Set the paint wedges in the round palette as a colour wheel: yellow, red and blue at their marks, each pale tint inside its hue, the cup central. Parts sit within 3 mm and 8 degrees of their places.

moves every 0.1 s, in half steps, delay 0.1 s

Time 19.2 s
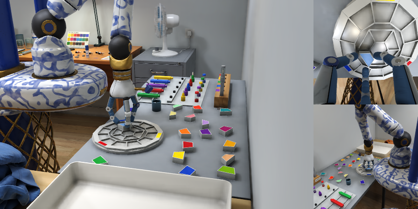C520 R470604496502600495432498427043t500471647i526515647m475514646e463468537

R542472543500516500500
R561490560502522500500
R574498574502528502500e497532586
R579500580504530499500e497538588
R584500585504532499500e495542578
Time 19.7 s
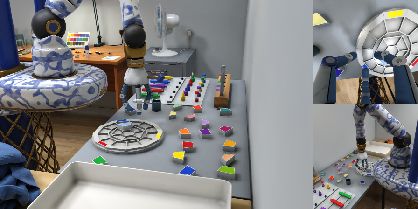C520 R485599511501600496419498441047t500468646i527516647m473515647e459471557

R584500585504532499500e495542566
R584500583504530499500
R584500583504530499500
R581500579504530499500
R574502572504528497500
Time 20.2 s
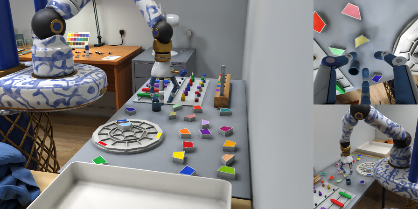C520 R508599534499600498406499466047t500468646i528516647m473515647e458484572

R557514557504522497500
R539528540502516500500
R522532519
R507530505502504498500
R502520500e507514503
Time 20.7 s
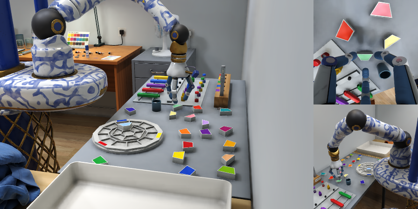C520 R519605546499600499402499480047t500468646i528516647m473515647e462493575

hold
hold
hold
hold
R498504498
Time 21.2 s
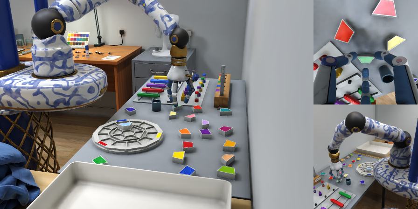C520 R520607546500600500402500481047t500468646i528516647m473515647e462494576

R496510499500502500500
R498516500
R500520500t500502500i497499500m504499500
R500516500i497499499m503499499
R500510500t500504499i494497498m506497498
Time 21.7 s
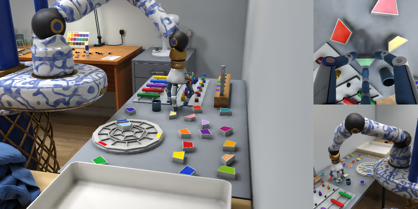C520 R519610546500600500402500482045t500469646i526515647m474515647e463496576

Rt500503500i498499500m502499500
Rt500502499i497498499m504498499
Rt500500501i500500501m500500501
Rt500505501i495497501m503498501
Rt500510501i493496501m503498501
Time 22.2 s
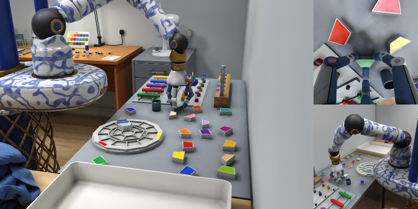C520 R519611546500600500402500482038t500472646i523513646m478513646e464496576

Rt500505500i496498500m504497500
Rt500506499i500500499m500500499
Rt500503498i495498498m507496497
Rt500504498i494497497m508495496
Ri493497498m509494497
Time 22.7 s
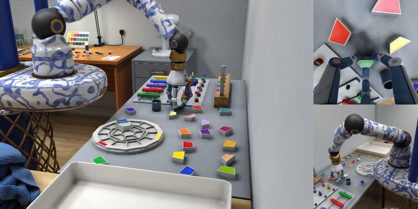C520 R519611546500600500402500482030t500479647i519511646m478513647e464496576

Ri494499499m507495498
Ri495500499
Ri495501499
R500498500
R500482500
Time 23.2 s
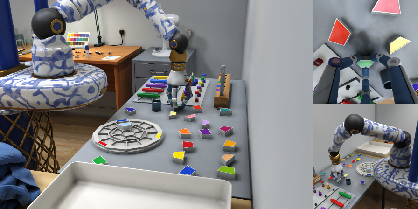C520 R519611546500600500402500482029t500479646i518509646m478513647e464496576

R498466498500498500500
R490452488500488500500t500503499i496498498
R479450473500474500500
R465454449500456502500
R451464429498440502500e491446459
